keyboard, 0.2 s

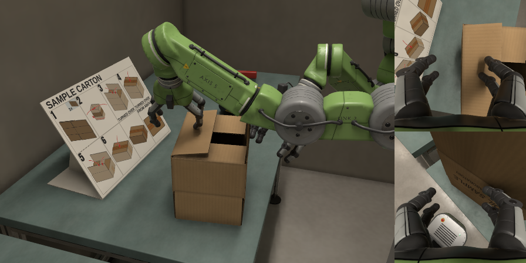R 177 476 815, -57 75 -34, -52 0 85, 88, tips 18 -54 147, 18 50 147, -18 53 147, -18 -53 147. L -52 433 881, 7 88 46, 99 0 -15, 91, tips 18 53 147, 18 -53 147, -18 -53 146, -18 47 146. Base. Camera 651, 0 47 88, 100 1 0

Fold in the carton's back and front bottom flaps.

R> z11 index 0 1 0 L> a7 r13 w1 ring 0 5 -1
